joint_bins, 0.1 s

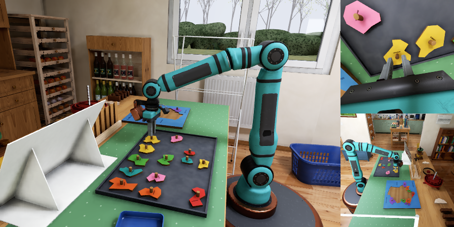R joints -9 -1 114 0 67 19, 611 82 55, 0 0 -100, 18 98 0, 24. Camera 349 1089 527, 16 -93 -33, -98 -18 4

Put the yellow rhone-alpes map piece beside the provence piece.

128 129 130 128 126 128 56
